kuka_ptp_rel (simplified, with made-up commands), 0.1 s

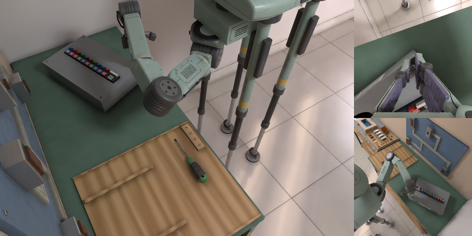R joints -35 102 62 138 61 98 92, 448 -172 97, 0 0 -100, 34 94 0, 8. Torso joints 560. Base. Camera 792 679 923, -32 -51 -80, -84 54 -1

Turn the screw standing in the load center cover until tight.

PTP_REL {A1 0.04, A2 -0.28, A3 -0.11, A4 0.01, A5 0.13, A6 0.48, A7 11.89}
GRIP(0.0)
